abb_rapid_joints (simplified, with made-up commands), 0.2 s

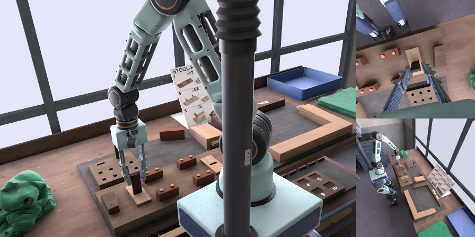R joints -32 20 -11 128 8 32 22, 372 147 122, 0 1 -100, 10 100 1, 39. Torso joints 376. Base. Camera -449 490 731, 76 -49 -43, -56 -82 -7
MoveAbsJ [-32.5,19.9,-10.7,127.8,7.7,32.4,21.5], v10, fine, tool0;
g_MoveTo 39.0;
Set_torso [376.1];
Set_base [0.0,0.0,0.0];

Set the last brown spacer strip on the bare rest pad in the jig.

MoveAbsJ [-33.1,16.9,-11.4,126.6,6.3,36.7,22.6], v150, fine, tool0;
g_MoveTo 46.0;
Set_base [-0.1,0.0,0.0];
